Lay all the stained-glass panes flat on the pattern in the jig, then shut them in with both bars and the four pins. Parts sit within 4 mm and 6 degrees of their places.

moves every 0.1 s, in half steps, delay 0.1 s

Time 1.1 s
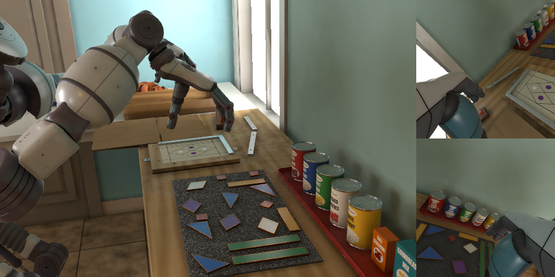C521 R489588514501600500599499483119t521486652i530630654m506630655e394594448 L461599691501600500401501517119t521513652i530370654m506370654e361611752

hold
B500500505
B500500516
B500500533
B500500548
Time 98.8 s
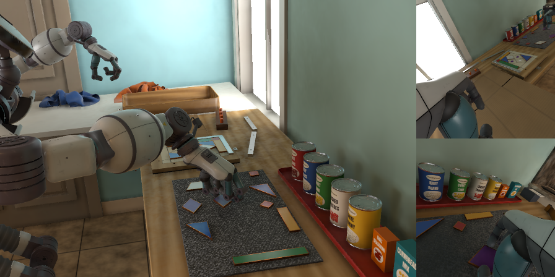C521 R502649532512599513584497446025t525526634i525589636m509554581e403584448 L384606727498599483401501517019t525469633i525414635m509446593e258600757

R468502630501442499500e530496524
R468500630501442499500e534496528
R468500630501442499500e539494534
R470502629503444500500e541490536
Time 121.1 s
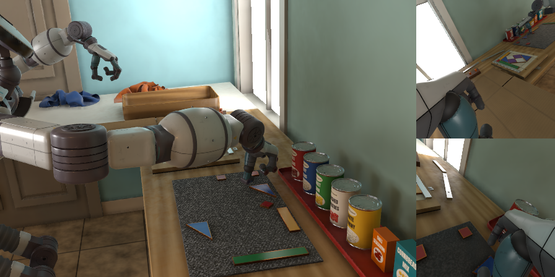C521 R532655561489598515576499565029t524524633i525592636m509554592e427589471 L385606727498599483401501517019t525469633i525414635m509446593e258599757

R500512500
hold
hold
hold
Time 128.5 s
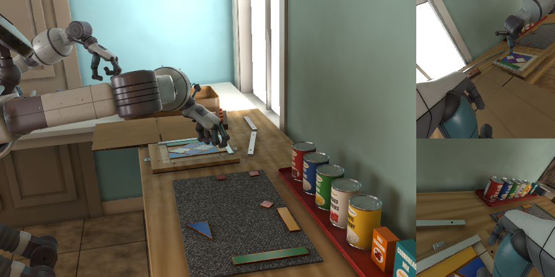C521 R497648620513598511574498433030t525523634i525593636m509553587e448572518 L384606728498598483401501517019t525469633i525414635m509446593e258599757

R488500366501452501500i500500499e439504319
R486500364501452501500e422508319
R488500366501452501500e407512327
R488500366501452501500e393524333
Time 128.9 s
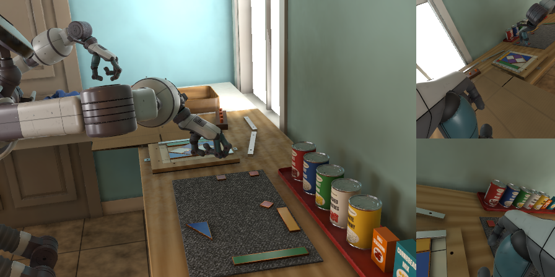C521 R494649592508599515593498463030t524524633i525593635m509554592e432573481 L385606727498598483401501517019t525469633i525414635m509446593e258600757

R488500366501454501500m500500501e383532345
R488500366501454501500e373534358
R489502367501452501500e372534379
R489502367501452501500e372542393
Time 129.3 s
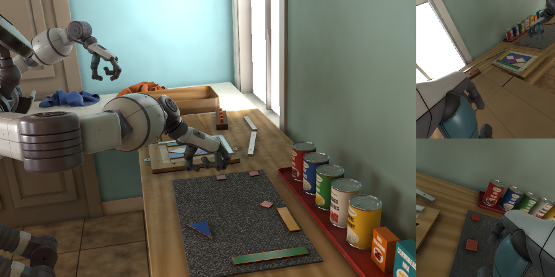C521 R491649564502599516600499497030t524524633i525593635m509554593e407580451 L384606727498598483401501517019t525469633i525414635m509446593e258600757

R491500366501454501500e375544413
R491498368503456500500e387538432
R491502374501456501500
R491504380501456501500
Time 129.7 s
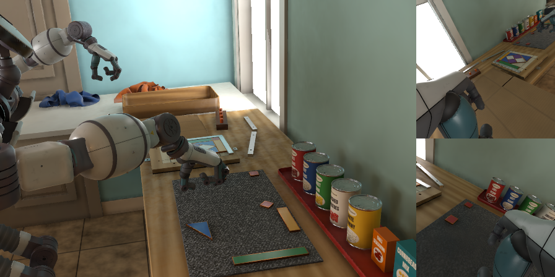C521 R488649537497599517595498530030t524524633i525593635m509554593e383588436 L384606727498599483401501517019t525469633i525414635m509446593e258599757

R491510383501458501500
R493522397501464501500
R496538419500472503500
R496544450499482501500
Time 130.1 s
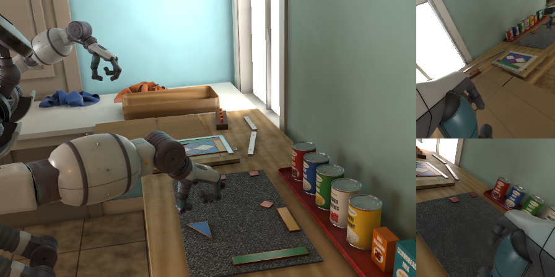C521 R486652514492598516583498556030t524524633i525593635m509554593e372592432 L384606727498599483401501517019t525469633i525414635m509446593e258599757

R499534479499492501500
R500518494
R500506500
hold
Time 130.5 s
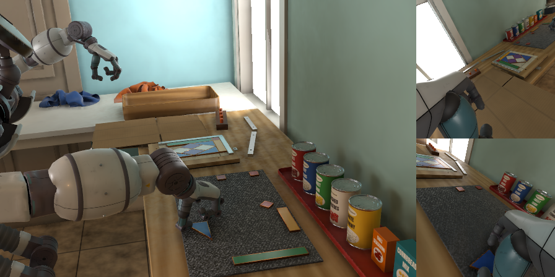C521 R486658510490598515580499561030t524524633i525593635m509554593e372593432 L384606727498599483401501517019t525469633i525414635m509446593e258599757

R500500500
hold
R500502500500498500500
R500506500
R500508500
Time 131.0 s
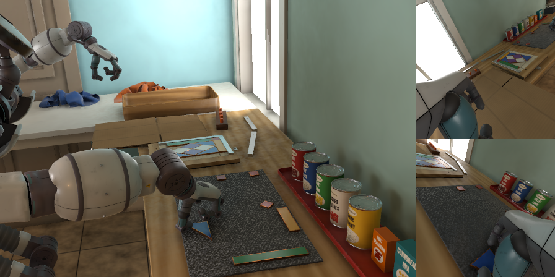C521 R485659510490598514579499561030t524524633i525593635m509554593e372593432 L384606727498599483401501517019t525469633i525414635m509446593e258599757

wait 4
Ri500499500
Rt500504500i500496500
Rt500505500i500495500
hold
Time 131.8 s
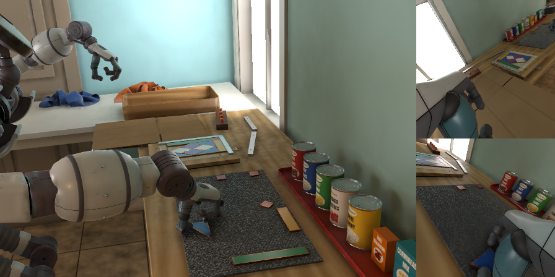C521 R485660510490598514579499561027t524525633i525591635m509554593e372593432 L384606727498599483401501517019t525469633i525414635m509446593e258599757

Rt500502500i500496501
Rt501503499i501496499m500500499
Rt501511497i502489496m500500496
Rt502519494i503482492
Rt502520493i503481492m500500496
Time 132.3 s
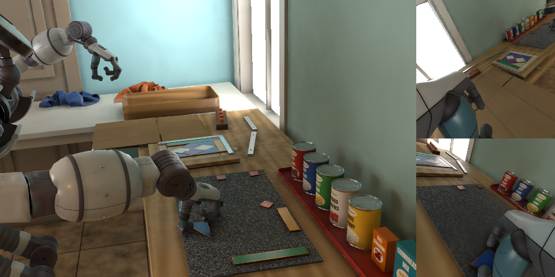C521 R485659510490598514579499561025t524527634i525589635m509554590e372593432 L384606727498599483401501517019t525469633i525414635m509446593e258599757

Rt502522492i504480491m500500496
Rm500500496
Rm500500496
Rm500500496
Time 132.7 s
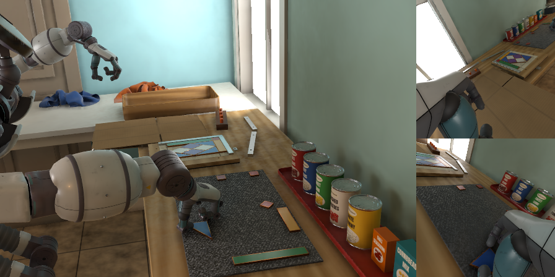C521 R485659510490598514579499561024t524527634i526589636m509555585e372593432 L384606727498599483401501517019t525469633i525414635m509446593e258599757

hold
Rt502521493i502479491m500500496
hold
R499502501
